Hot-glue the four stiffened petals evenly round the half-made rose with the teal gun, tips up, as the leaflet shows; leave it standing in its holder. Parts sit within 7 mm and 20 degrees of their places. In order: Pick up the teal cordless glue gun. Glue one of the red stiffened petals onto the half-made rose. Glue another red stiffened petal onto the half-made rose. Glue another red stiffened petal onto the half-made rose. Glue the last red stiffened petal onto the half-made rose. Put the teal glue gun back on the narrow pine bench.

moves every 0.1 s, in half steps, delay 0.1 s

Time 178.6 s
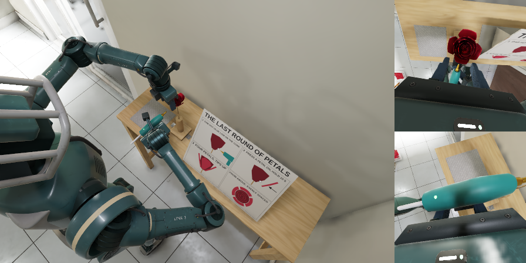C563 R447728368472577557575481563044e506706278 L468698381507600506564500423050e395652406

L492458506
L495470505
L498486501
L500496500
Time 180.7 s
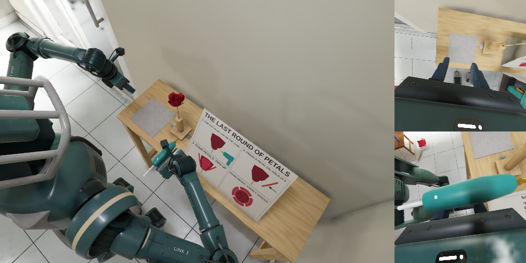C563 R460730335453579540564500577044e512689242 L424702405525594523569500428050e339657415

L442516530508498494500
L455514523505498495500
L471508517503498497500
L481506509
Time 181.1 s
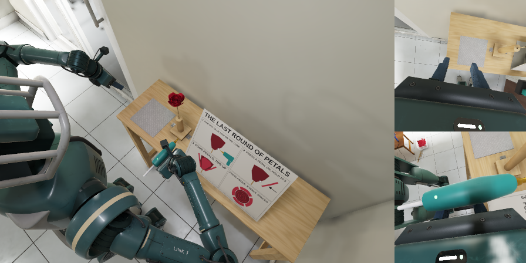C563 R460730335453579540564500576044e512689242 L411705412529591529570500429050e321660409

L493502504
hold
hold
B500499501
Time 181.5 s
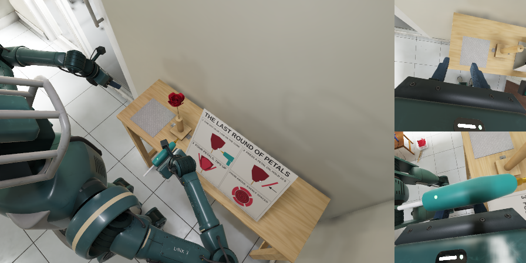C563 R460730335453579540564500576044e512689242 L409706413530591529570500429050e318661407

B501495502
R501498498 B501490504
B502484506
B503479509
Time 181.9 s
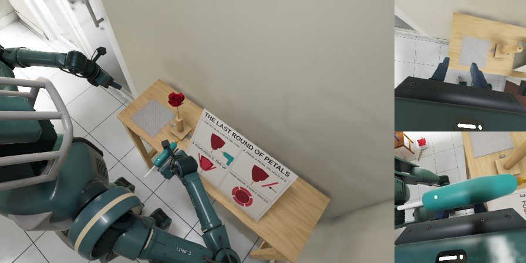C563 R462730334453579539564500577044e514689242 L410706412529591530571500430050e319660406

L500500500 B504475511
B504471513
B505468514
B505465515
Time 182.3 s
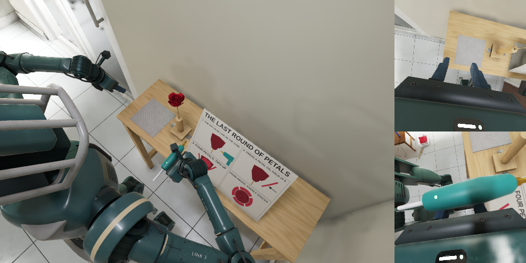C563 R470730331452579538561500579044e524689240 L415706407528591531573500432050e324661398

B505463515
B505462516
B506462516
B506462517
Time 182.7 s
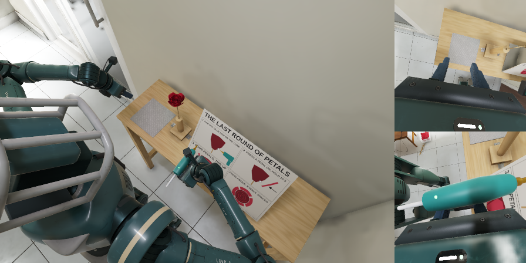C563 R482730326450579535558500582044e539689238 L423706400527591532576500435050e333661387

B506463516
B505466515
B504468513
B504472512
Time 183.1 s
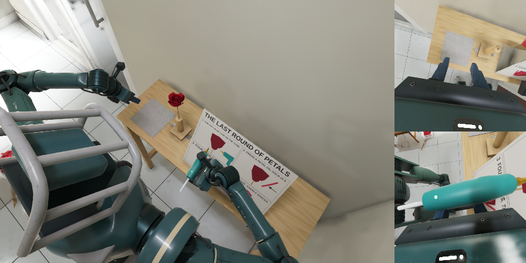C563 R493730322448579533554500584044e555689237 L432706393525591533579500439050e342661376

B504476511
B503480509
B502485506
B501490504
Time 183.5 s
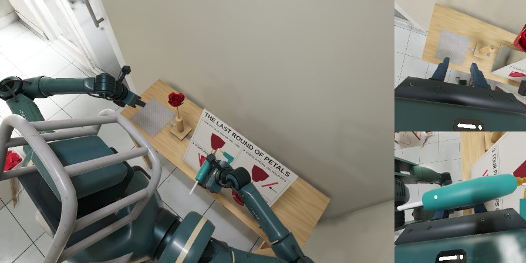C563 R500730320447579532551500586044e566689237 L437706389524591534581500441050e348661369

hold
hold
hold
R511498488
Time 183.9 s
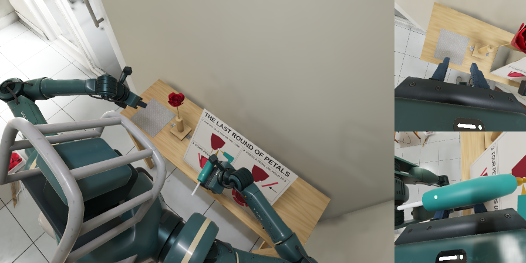C563 R502730319447579531551500586044e568689237 L438706389524591534581500442050e350661367

R527496476500498500500
R544494460
R555494448498496501500
R571492436498494501500
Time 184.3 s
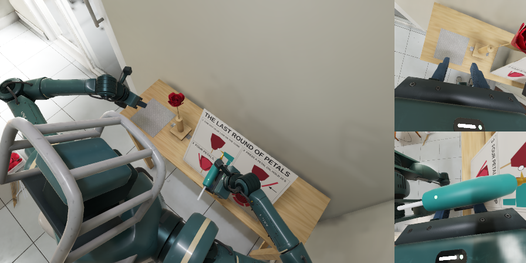C563 R508729314447579531550500587044e569684230 L438706389524591534581500442050e349661367

R581490428498494501500
R584490425500494500500
R584492425498494499500
R586492423498494501500
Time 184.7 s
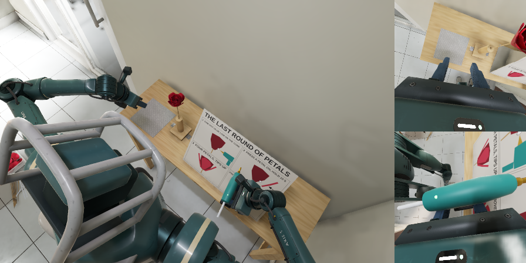C563 R525728299445579528547501588044e566665214 L438706389524591534581500442050e349661367

R586490423498494501500
R584490425498492501500
R582490424
R586492425500494500500
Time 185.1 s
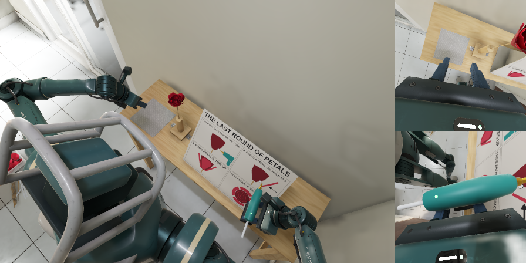C563 R543726283444579524543503590044e560649205 L438706389524591534581500442050e349661367

R587494428498492499500
R592500439498492501500
R598508455498492501500
R602522483498490501500
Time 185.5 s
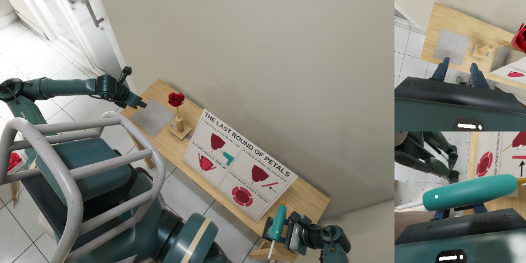C563 R561726270442579522539504592044e557645202 L438706388524591534581500442050e349661367

R600534512496488501500
R588546542496488501500
R577552561496490501500
R568554573498492501500
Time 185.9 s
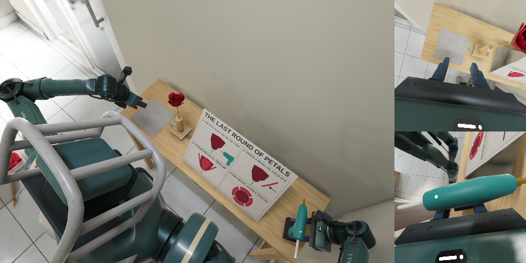C563 R581733273440578515532506595044e565661211 L438706388524591534581500442050e349661367

R563554576498492499500e526596614
R553552568498492499500
R543548557498494499500
R527542538
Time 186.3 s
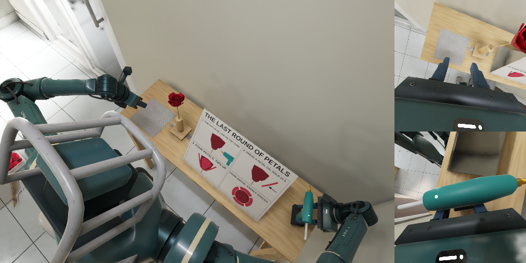C563 R594744287438578511526507596044e570681232 L438706389524591534581500442050e349660367

R514534524
R505528512
R501520504
R499512502
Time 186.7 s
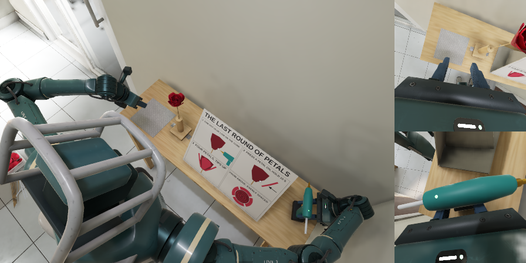C563 R597750291439578510526508596044e570686245 L438706389524591534581500442050e349660367

hold
hold
hold
R500502500498500499523
hold
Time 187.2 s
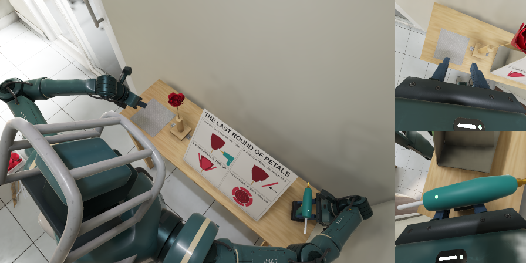C563 R597751291439578510526508596044e570687246 L438706388524591534581500442050e350660367

hold
hold
hold
R500500500
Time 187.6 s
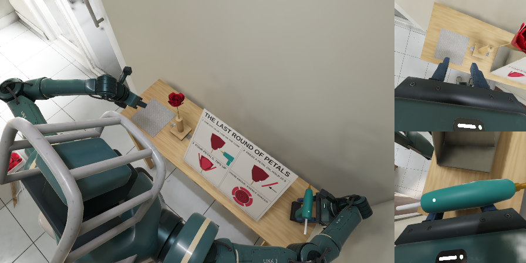C563 R596751291439579509526508596067e570687246 L438706389524591534581500442050e349661367

R506494500501498498500
R518482496500498494500
R528470495499498489503
R533466494497498487500
R535462495496498482500
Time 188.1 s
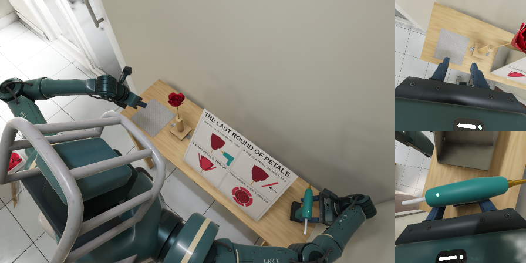C563 R600748290442581508525508597070e570685246 L438706389524591534581500442050e349660367

R535458495495500480500
R535448493495500478505
R536436489497500479500
R527434484500502475500
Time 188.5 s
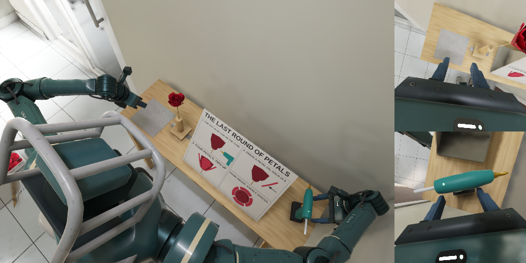C563 R607739289454588505525507597075e572680243 L438706389524591534581500442050e349661367

R507438479508502469500
R492440477511502468500
R486434482509502473500
R488436491506502483500
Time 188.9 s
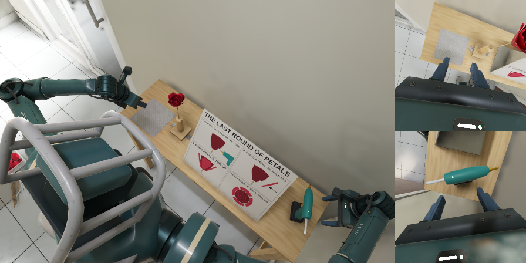C563 R610726285473596509527498596075e571671227 L438706388524591534581500442050e350661367

R495448497
R499468498
R500486500
R500498500500500500500
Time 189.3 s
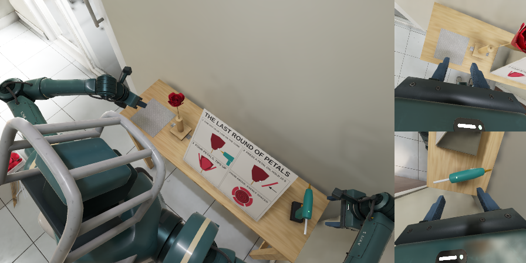C563 R608715284480597513528493596075e569666220 L438706389524591534581500442050e349661367

hold
hold
hold
R500500500
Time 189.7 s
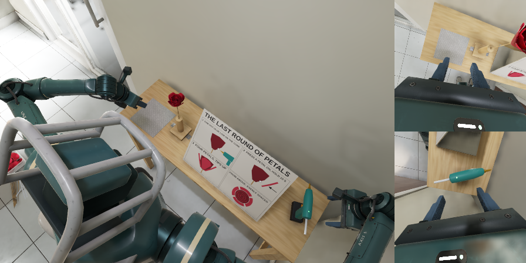C563 R608715284481597513528493596075e569666220 L438706389524591534581500442050e349660367

hold
hold
hold
hold
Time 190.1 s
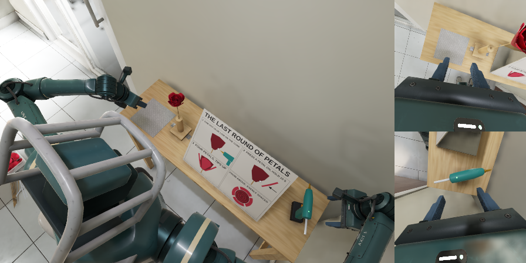C563 R608715284480597513528493596075e569666220 L438706389524591534581500442050e349660367

done
